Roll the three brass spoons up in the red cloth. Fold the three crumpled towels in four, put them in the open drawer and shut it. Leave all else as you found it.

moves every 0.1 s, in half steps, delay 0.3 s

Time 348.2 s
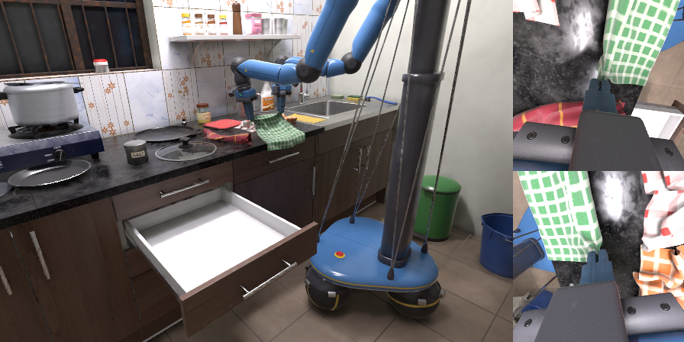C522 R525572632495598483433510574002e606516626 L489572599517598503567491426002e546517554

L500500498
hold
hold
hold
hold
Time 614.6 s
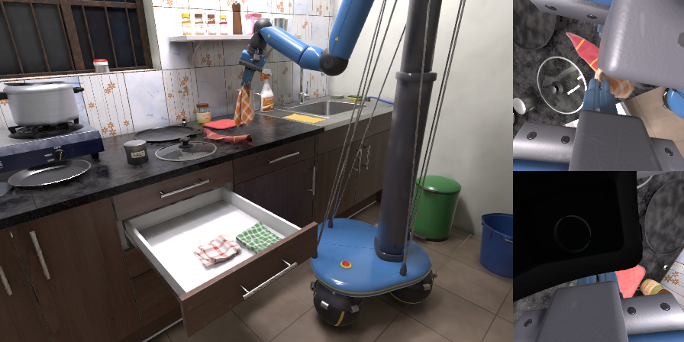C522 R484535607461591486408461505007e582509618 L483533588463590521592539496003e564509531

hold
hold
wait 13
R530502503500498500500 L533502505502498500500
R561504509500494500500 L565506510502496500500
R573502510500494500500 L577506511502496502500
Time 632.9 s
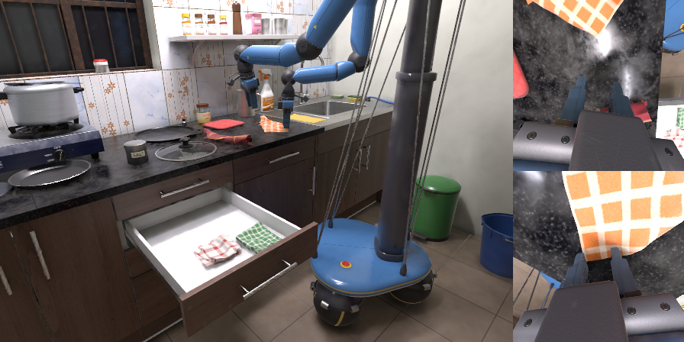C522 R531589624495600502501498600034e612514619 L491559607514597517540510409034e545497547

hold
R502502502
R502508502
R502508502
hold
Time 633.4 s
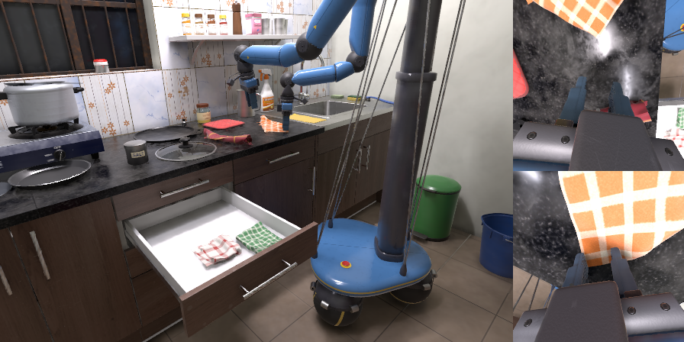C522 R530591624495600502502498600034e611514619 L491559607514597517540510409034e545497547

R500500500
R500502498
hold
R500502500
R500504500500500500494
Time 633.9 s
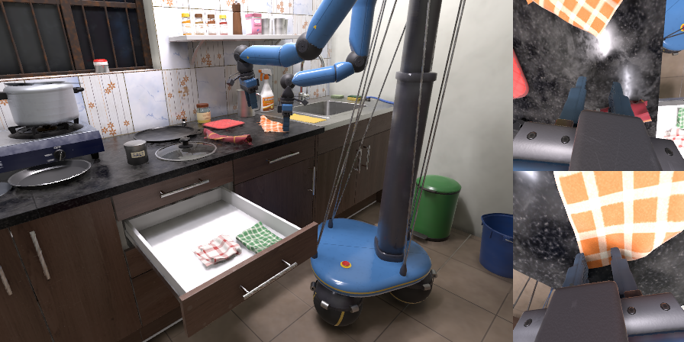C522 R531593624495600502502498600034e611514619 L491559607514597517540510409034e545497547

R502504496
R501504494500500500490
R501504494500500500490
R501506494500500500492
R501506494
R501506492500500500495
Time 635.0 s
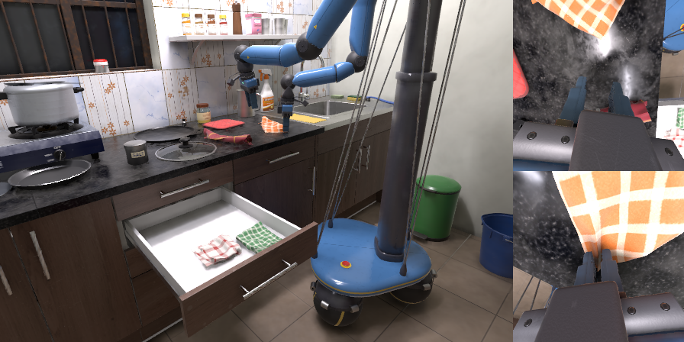C522 R530593621494600502502498600007e611514619 L492559607514597517540510409034e545497547

R502506496
R502506496500500500500
hold
hold
hold
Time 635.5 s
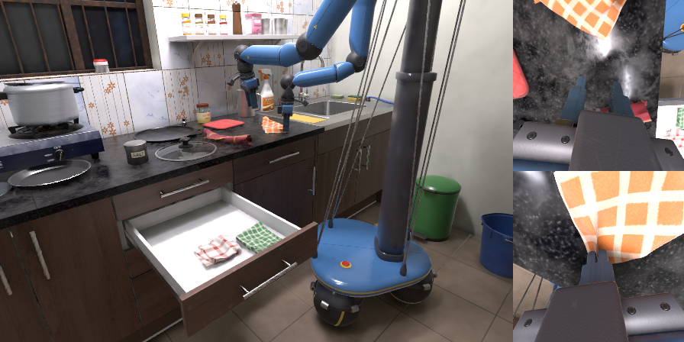C522 R530593620495600502502498600002e611514619 L491559607514597517540510409034e545497547

hold
R502504500
R502500500
R502498498
R502494500 L502500498
R502482504 L512502495498496500500
R505472506498498502500 L523506490498494500500
R506468505498496502500 L527506490500492500500
R506468505498496502500 L529508487500492500500
R506468505498496502500 L529508487500492500500
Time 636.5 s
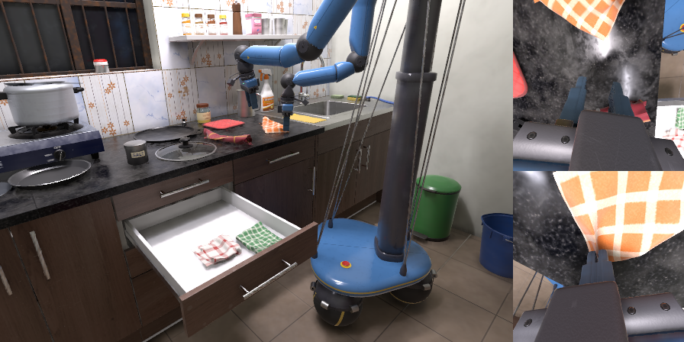C522 R531590620495600501502499600002e613514619 L493560606514598517542509410034e548499546

R505468508498496502500 L527508490500492500500
R509462513500494504500 L525508492500492500500
R516458519500492504500 L524510494500492500500
R520456520500490504500 L524510498500494500500
R520456520500490504500 L524510498500494500500
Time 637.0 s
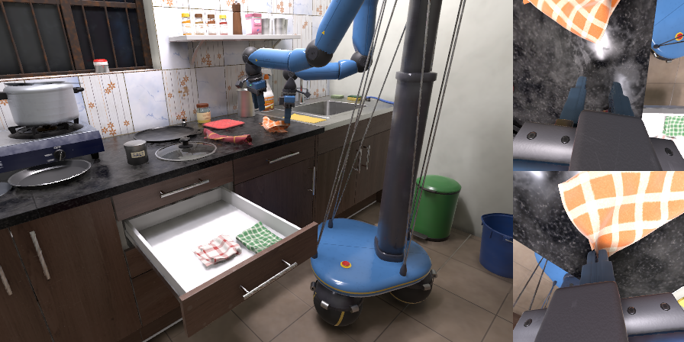C522 R532582622492600499499501600002e616514618 L500562603513598518548510413034e554503541

R518454519500490504500 L524512496500494500500
R520456518498492504500 L524512496500494500500
R518456519498492504500 L522510496500494500500
R518458519500490504500 L522510496500494500500
R511476511 L514506499
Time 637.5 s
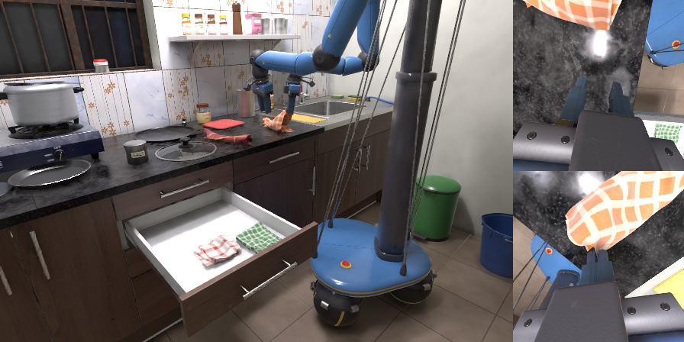C522 R537570627488599499490500599002e623513617 L507565602511598518554510416034e560506538

R504494504
hold
R498500500
hold
hold
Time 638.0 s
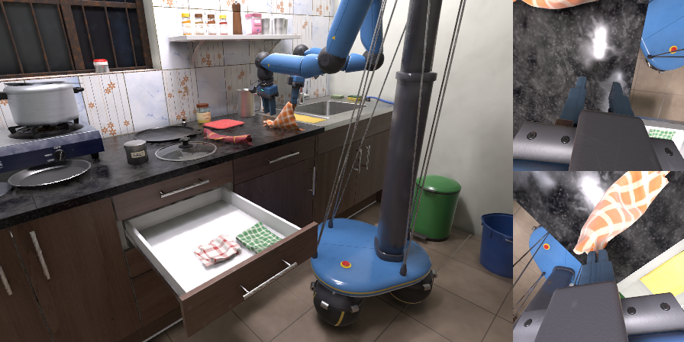C522 R541561631485599497484500599002e627513615 L511567602511598519557510418034e563508536

hold
R500500498 L500500498
R496500496 L496500496 B499499500
R492500495 L494500495 B497497500
R489498493 L491500493 B496495500
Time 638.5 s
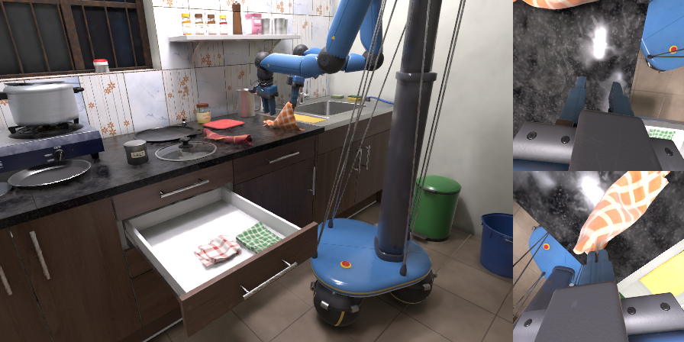C522 R541561631485599497484500599002e627513615 L511567602511598519557510418034e563508536

R489498491 L489500491 B495494500
R485500489 L485498489 B493493500
R483500487 L481498488 B492491500
R481498486 L481500486 B491490500
R479498484 L479500484 B491490500
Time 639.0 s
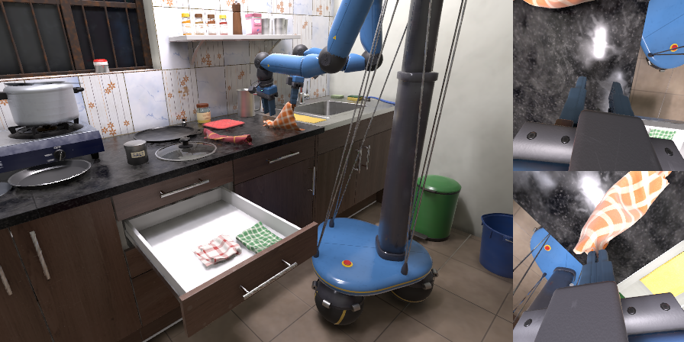C522 R540561631486599498484500599002e627513617 L511567601511598519557510418034e564508537

R476500482 L478500482 B490490500
R476500482 L476498480 B490489500
R476498482 L474498480 B490488500
R476500480 L476500482 B490488500
R476500482 L477500484 B490489500
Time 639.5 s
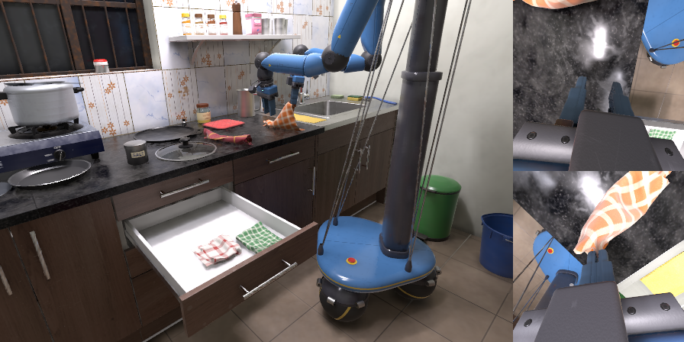C522 R540562630486599498484500599002e628514623 L511567601511598519557509418034e567507541

R479498484 L479500484 B491490499
R481498484 L481500484 B491490499
R481500484 L481500484 B492491500
R483500487 L483498487 B493492501
R485500489 L485498489 B494494500
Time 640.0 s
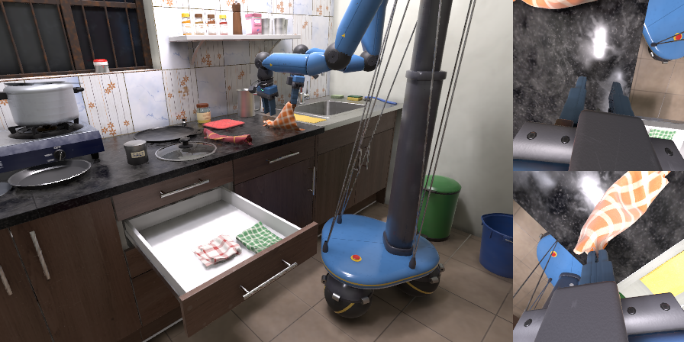C522 R541561631485599498484500599002e628514629 L511567601511598519557509418034e571506545

R489500491 L489500491 B495495500
R494498495 L494500495 B497497500
R496498496 L496500496 B498498500
hold
hold
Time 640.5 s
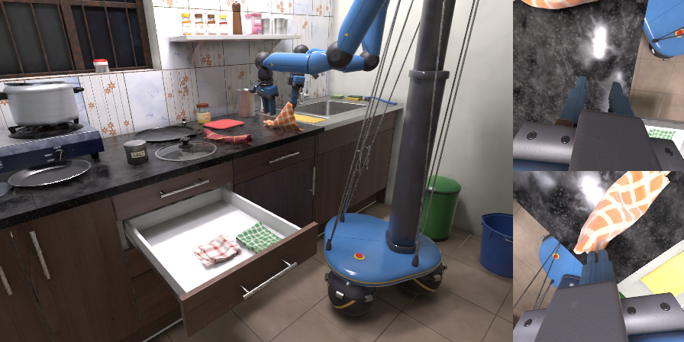C522 R541562630485599497484500599002e628514632 L511567601511598519557510418034e573505548

hold
hold
R496500504498494502500 L508500501500486500500
R491502509494490505500 L514500503498472500500
R489502509493488507500 L518502502496466498500
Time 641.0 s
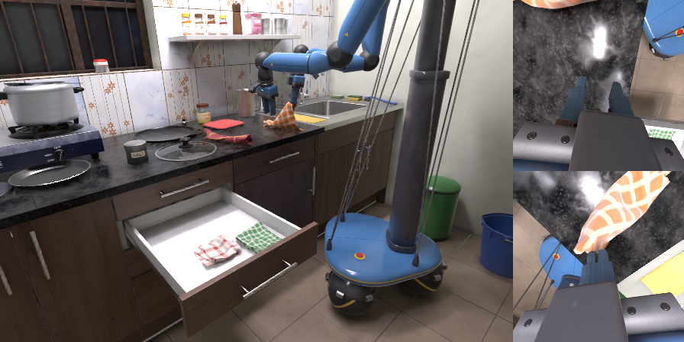C522 R541561630485599497484500599002e629514633 L511567601511598519557510418034e573505548

R489502509495488506500 L516502503498466498500
R489502509495488506500 L516502503498468500500
R489502509495486506500 L516500503498468500500
R489502509495486506500 L516502503498466500500
R489502509495488506500 L516502501498466500500
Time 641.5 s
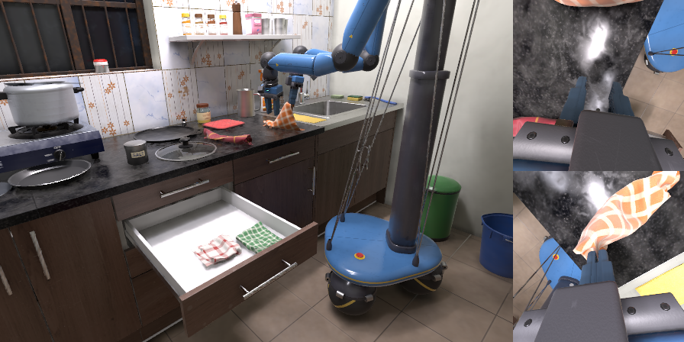C522 R538562633481598491474504597002e628514633 L515567602506598519577508436034e577507547

R491502509495488506500 L516502501498468498500
R491502509495488506500 L516500503498468498500
R489502509495488506500 L516500503498466498500
R489502509494488505500 L516502501498466500500
R489502509494488505500 L516502501498468500500
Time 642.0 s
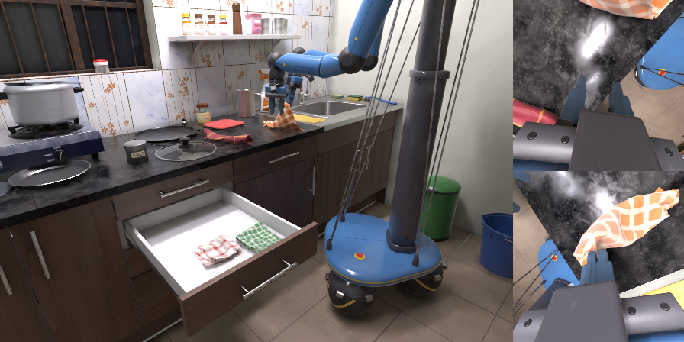C522 R535563635477596483462507592002e627514633 L519568602501598518593506464034e583509545

R491502507495488506500 L516502503498468498500
R493506507492488505500 L516504505498468498500
R493508509492488503500 L517506507498468498500
R493510509492488503500 L516506505498468498500
R491510507490488503500 L516506505500468498500
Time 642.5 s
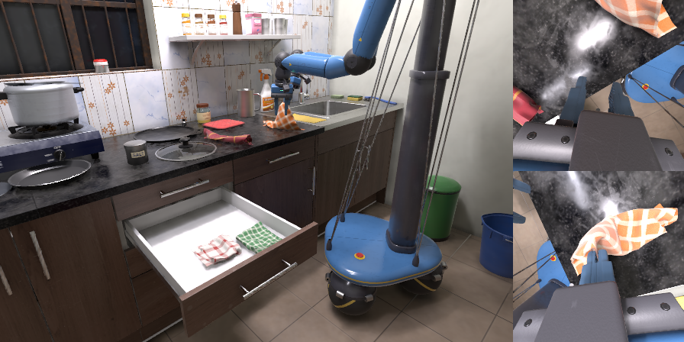C522 R532564638475593473450511586002e624514634 L524568603496599515600505499034e589511543

R491510507490488503500 L519508506500468498500
R495510506492488503500 L517508507500468498500
R495510508492490503500 L517506507500470498500
R493510509490490503500 L516506505500470496500
R493508509492488503500 L516506505500468496500
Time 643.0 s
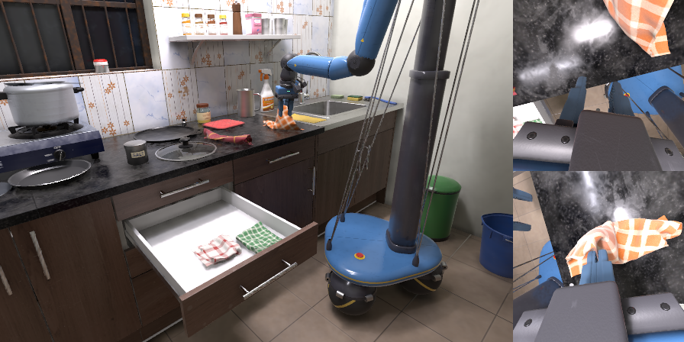C522 R530567640476590464441516579002e620514636 L529570604493599513596503527034e591512542

R493508507492488503500 L519508506500468498500
R493510507490488503500 L519508506498468498500
R493508509490488503500 L516506505498468498500
R495508508492490503500 L517506507500468498500
R493510509492490503500 L516506505500468498500
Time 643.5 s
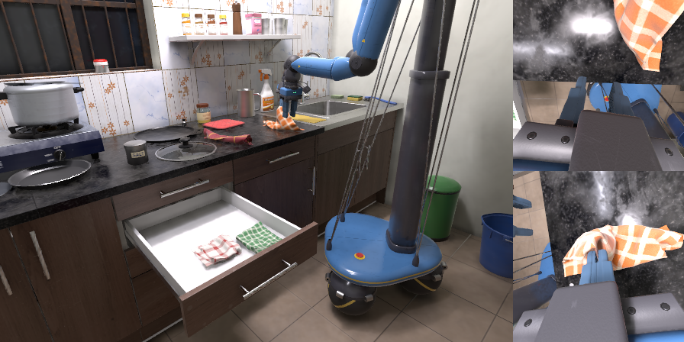C522 R528570642478586454432521571002e615513639 L533572606492599510584501555034e593512542

R493510507492488503500 L516506505500468498500
R493508507492490503500 L517508507500468498500
R496506504494492503500 L515508511500468498500
R498500502 L511508515500468498500
R500500502498498500500 L510510517502468498500
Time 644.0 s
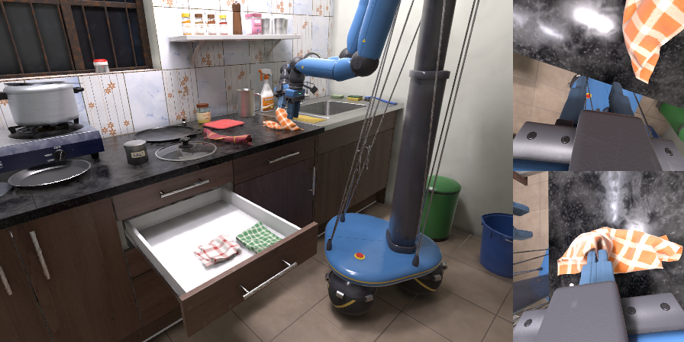C522 R525573644481580444424525560002e607511644 L538575608492599506560500580034e595512543

R500500502498498500500 L510510517502468498500
L510508517500468498500
R500500500498496500500 L510508517500468498500
R498502500 L509510515500468498500
L509510515502468498500
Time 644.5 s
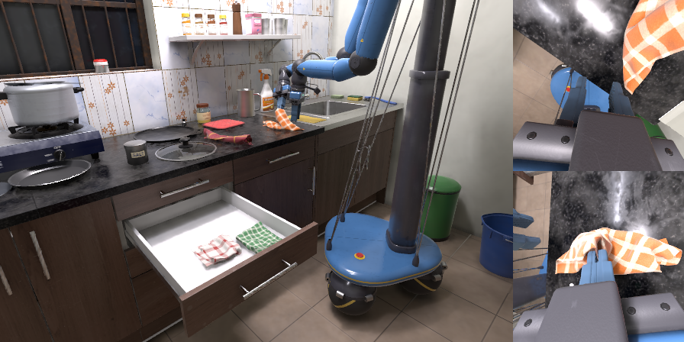C522 R525573645482579441422525558002e606510645 L541577612492600504535499594034e594511545

R500500500498498500500 L510510517502468500500
R500500500498496500500 L512508517500468500500
R500502502 L512508517500468498500
R500502502498498500500 L510510517502468498500
R498500502498498500500 L510510517502468498500
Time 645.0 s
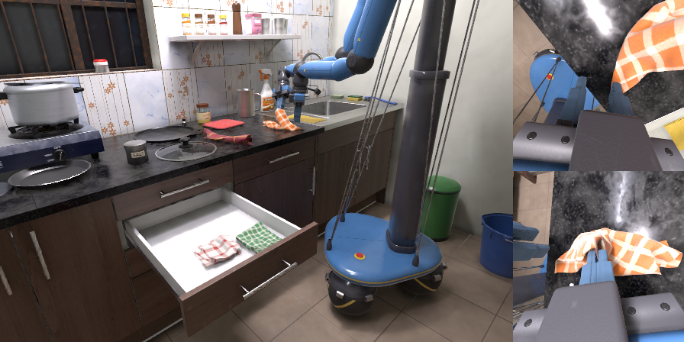C522 R525573645484578440421526555002e604509646 L544580617492600502504499600034e593510549

R498500500498496500500 L512510517500468498500
R500500500 L512510517500468498500
L510508517500468498500
R500502502498498500500 L511508515502468498500
R500502502498496500500 L509508515502470500500
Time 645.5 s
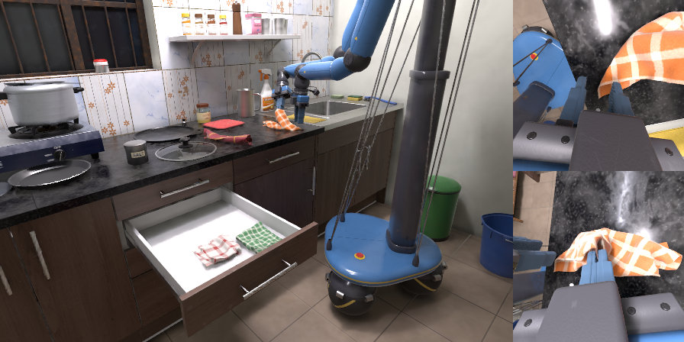C522 R524574645485577438419527552002e603509647 L547583621494600500473499596034e591509554

L505506510500482500500
L502502504500494500500
hold
hold
R497500488500496498500 L500502502500498500500
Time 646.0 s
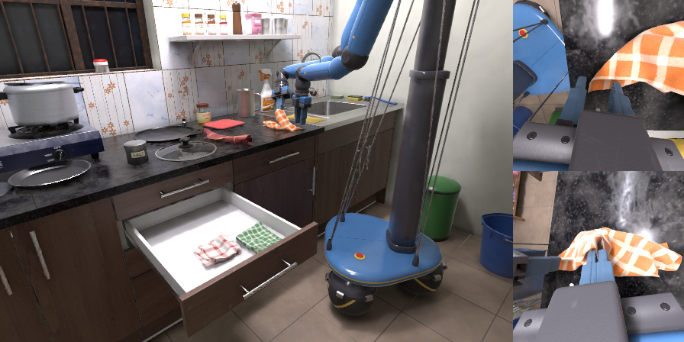C522 R524574646486576437418527551002e601508648 L549585625495600499450499587034e590507558

R492500479498494496500 L502506504500496500500
R490500477498492496500 L503508506500496500500
R492500477498492496500 L503510506500496500500
R492500477498492496500 L503510506500496500500
R492500477498492496500 L503508506500496500500
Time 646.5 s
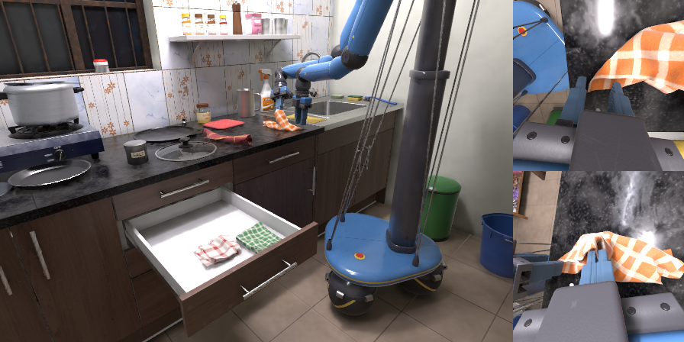C522 R523574643490576436417529548002e599507648 L549586626495600499448499586034e590507559

R492500477500492496500 L502508504500496500500
R492500479500492496500 L502508504500496500500
R492500477498494496500 L503510506500496500500
R490498479498494498500 L503508506
R495500488 L500504502500498500500
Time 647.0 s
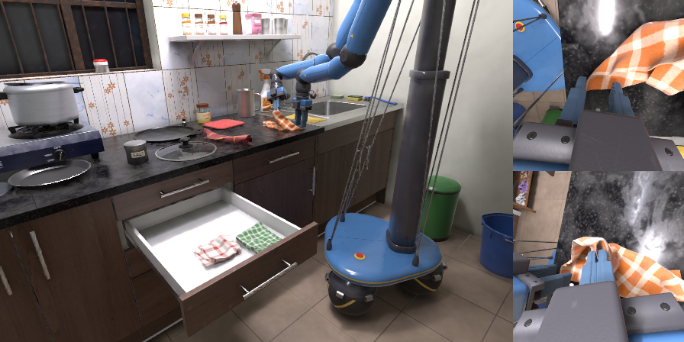C522 R521575636498576434415533541002e594505647 L550589627495600498445499584034e589506561

L500500500
R500498500
L502500500
hold
hold
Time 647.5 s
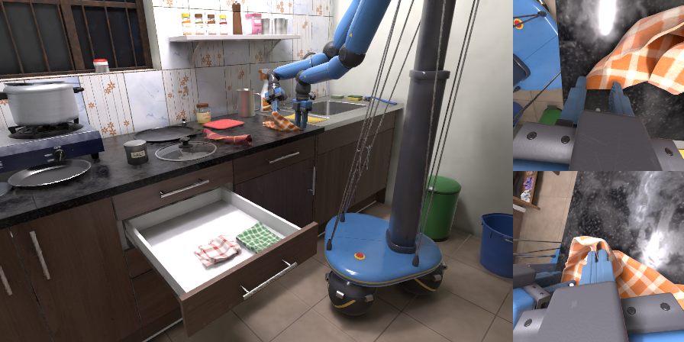C522 R519575633501575434414534538002e590503647 L550590628495600498443499582034e588505562

hold
hold
L498508498
L498518496
L498518496
L498510498
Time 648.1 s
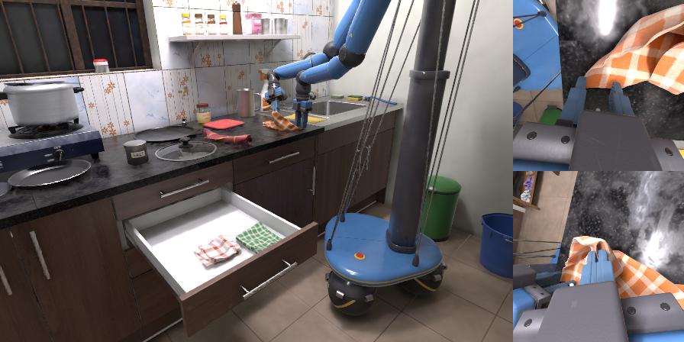C522 R519575633501575434414534538002e590503647 L550591628495600498443499582034e589505562

L500508498
hold
L500506498
L500506498500500500494
L502506496
